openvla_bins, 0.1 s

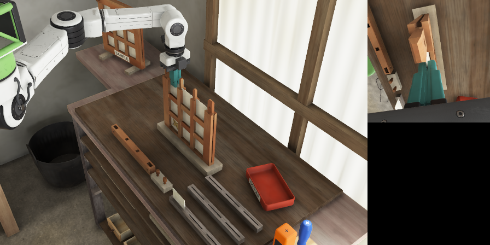R -30 -142 1514, 0 77 64, 81 -37 44, 1. Base. Camera 1980, 0 -77 -64

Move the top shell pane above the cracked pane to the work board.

128 125 125 128 128 128 6 128 128 128
